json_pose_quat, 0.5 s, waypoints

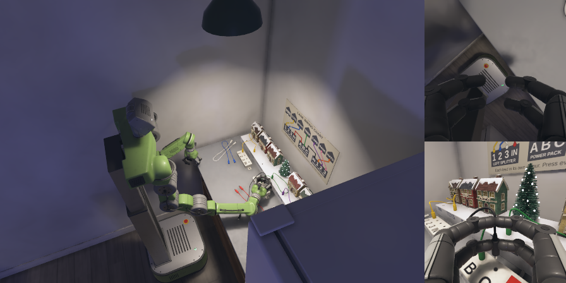R 687 -162 101, 76 65 -3, 65 -76 0, 0, tips 19 -6 132, 18 6 132, -18 11 130, -18 -11 130. L 302 189 52, 0 1 -100, 77 -64 -1, 25, tips 18 20 131, 18 -21 131, -18 -21 131, -18 21 130. Base. Camera 78 -1061 1532, 21 67 -71, 93 -36 -7
{"right": {"position": [0.687, -0.162, 0.101], "rotation": [0.240, -0.673, -0.246, -0.655], "gripper": 0.000, "thumb": [0.019, -0.006, 0.132], "index": [0.018, 0.006, 0.132], "middle": [-0.018, 0.011, 0.130], "ring": [-0.018, -0.011, 0.130]}, "left": {"position": [0.302, 0.189, 0.052], "rotation": [0.003, -0.905, -0.426, 0.000], "gripper": 0.025, "thumb": [0.018, 0.020, 0.131], "index": [0.018, -0.021, 0.131], "middle": [-0.018, -0.021, 0.131], "ring": [-0.018, 0.021, 0.130]}, "base": [0.000, 0.000, 0.000]}

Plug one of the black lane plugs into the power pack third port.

{"right": {"position": [0.684, -0.163, 0.087], "rotation": [0.239, -0.674, -0.245, -0.654], "thumb": [0.019, 0.014, 0.113], "index": [0.018, -0.025, 0.104], "middle": [-0.018, -0.016, 0.108], "ring": [-0.018, 0.016, 0.108]}, "left": {"position": [0.303, 0.189, 0.053], "rotation": [0.003, -0.905, -0.426, 0.001], "gripper": 0.026, "thumb": [0.018, 0.021, 0.130], "middle": [-0.018, -0.021, 0.130]}, "base": [0.000, 0.000, 0.001]}
